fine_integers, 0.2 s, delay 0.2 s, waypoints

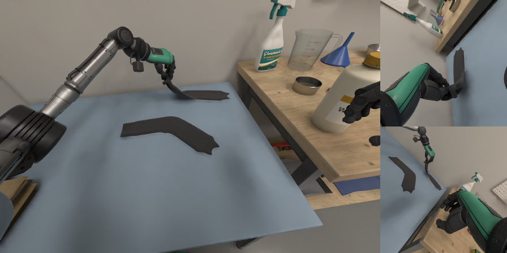R 411 -213 1032, 21 15 -96, 79 55 26, 30, tips 15 24 124, 21 69 125, 4 69 125, -13 70 122, -28 72 109. L 720 260 940, 38 7 -92, -53 83 -16, 0, tips 15 -40 124, 21 -51 126, 3 -47 125, -13 -47 121, -28 -49 109. Base. Head 14 33. Camera 181 22 1217, 68 20 -71, 24 -97 -5
41089,-21319,103166,13906,26580,3588,3007,1511,2407,12411,2081,6911,12510,414,6916,12502,-1259,6975,12196,-2755,7242,10943,71992,25978,93976,-8074,26257,-682,0,1529,-3975,12408,2111,-5140,12594,332,-4713,12532,-1293,-4679,12141,-2787,-4924,10917,0,0,0,2445,5742

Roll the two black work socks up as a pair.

41119,-21331,103156,13870,26559,3505,3013,1525,2395,12411,2079,6916,12508,416,6866,12526,-1260,6969,12199,-2744,7300,10945,70227,21537,100199,-7684,26100,-877,0,2153,-8140,9860,1870,-2509,11173,558,-3487,11795,-1293,-4672,12141,-2789,-4966,10913,21,-8,-7,2367,5764
